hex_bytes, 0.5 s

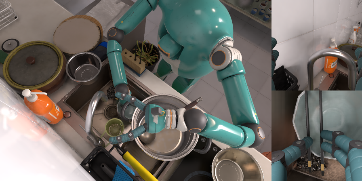R -11 1115 448, 12 98 15, -40 18 -90, 13, tips 0 -15 146, 12 14 146, -12 15 147. L -36 577 180, -100 7 6, 6 3 100, 126, tips 0 75 145, 12 -74 147, -12 -74 147. Base. Camera 1228, 3 91 42, 100 -4 0

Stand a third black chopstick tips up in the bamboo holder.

7FC8558D47C57F3800E6D800800800800800800800800800800800800800800800000800800800800800800800800800800800800
